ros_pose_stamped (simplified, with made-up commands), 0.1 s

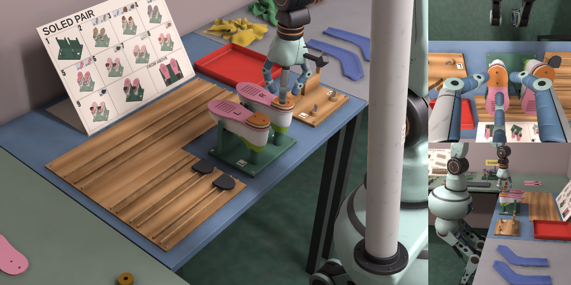R 293 -76 164, 0 1 -100, 49 87 0, 42, tips 0 -29 147, 25 14 147, -25 14 147. Base. Camera -301 861 849, 52 -60 -61, -75 -66 1
pose: {position: {x: 0.2928, y: -0.0764, z: 0.1644}, orientation: {x: -0.251, y: -0.968, z: -0.003, w: 0.001}}
gripper: {position: 0.0417}
thumb: {thumb_x: 0.0000, thumb_y: -0.0291, thumb_z: 0.1465}
index: {index_x: 0.0248, index_y: 0.0144, index_z: 0.1468}
middle: {middle_x: -0.0249, middle_y: 0.0144, middle_z: 0.1469}
base: {forward: 0.0000, left: 0.0000, turn_left: 0.000}

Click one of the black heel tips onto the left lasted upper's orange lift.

pose: {position: {x: 0.2930, y: -0.0451, z: 0.1724}, orientation: {x: -0.250, y: -0.968, z: -0.003, w: 0.001}}
gripper: {position: 0.0399}
thumb: {thumb_x: 0.0000, thumb_y: -0.0289, thumb_z: 0.1465}
index: {index_x: 0.0240, index_y: 0.0145, index_z: 0.1468}
middle: {middle_x: -0.0241, middle_y: 0.0145, middle_z: 0.1469}
base: {forward: 0.0001, left: 0.0000, turn_left: 0.000}
